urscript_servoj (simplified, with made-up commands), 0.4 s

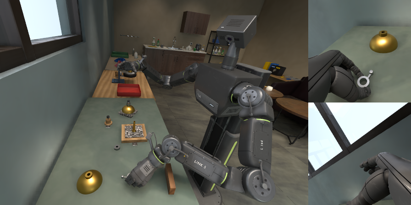R joints 17 51 6 110 108 -41 33, 525 -255 294, 19 97 -14, 95 -14 29, 81, tips 13 -10 103, 18 89 104, 3 90 105, -11 90 102, -24 88 86. L joints 27 42 -32 109 18 -72 88, 577 232 12, 31 -38 -87, -77 -64 0, 11, tips 13 -21 104, 13 -54 106, 5 -36 63, -8 -34 56, -18 -33 50. Torso joints 722. Base. Camera 645 559 512, -32 -83 -46, -95 30 11
right: servoj([0.2975, 0.8987, 0.1114, 1.9267, 1.8764, -0.7127, 0.5806])
right: rq_move(0)
right: set_thumb([0.013, -0.010, 0.103])
right: set_index([0.018, 0.089, 0.104])
right: set_middle([0.003, 0.090, 0.105])
right: set_ring([-0.011, 0.090, 0.102])
right: set_little([-0.024, 0.088, 0.086])
left: servoj([0.4640, 0.7256, -0.5607, 1.8972, 0.3222, -1.2632, 1.5394])
left: rq_move(219)
left: set_thumb([0.013, -0.021, 0.104])
left: set_index([0.013, -0.054, 0.106])
left: set_middle([0.005, -0.036, 0.063])
left: set_ring([-0.008, -0.034, 0.056])
left: set_little([-0.018, -0.033, 0.050])
set_torso([0.722])
set_base([0.000, 0.000, 0.0000])

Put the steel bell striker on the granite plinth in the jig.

right: servoj([0.2952, 0.8978, 0.1131, 1.9273, 1.8770, -0.7129, 0.5788])
left: servoj([0.5221, 0.7287, -0.5609, 1.9559, 0.3827, -1.3404, 1.5093])
left: rq_move(255)
left: set_thumb([0.013, -0.029, 0.103])
left: set_index([0.014, -0.048, 0.104])
left: set_middle([0.005, -0.037, 0.058])
left: set_ring([-0.008, -0.034, 0.052])
left: set_little([-0.017, -0.034, 0.047])
set_base([0.000, 0.000, 0.0002])
